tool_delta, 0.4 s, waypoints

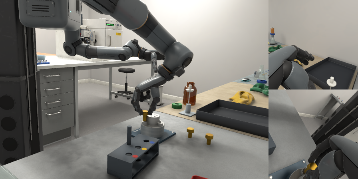R 49 241 766, 0 100 1, -100 0 9, 16, tips 17 32 123, 25 63 124, 6 65 124, -14 42 56. L 164 122 1129, 45 64 -62, -89 32 -32, 96, tips 17 13 122, 29 -106 123, 6 -107 125, -18 -107 121. Base. Camera 337, 1 21 98, 100 -4 0

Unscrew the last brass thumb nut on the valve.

R497500499500501399485t501521492i499492498m500488495r500499501 L500500500 B500500500
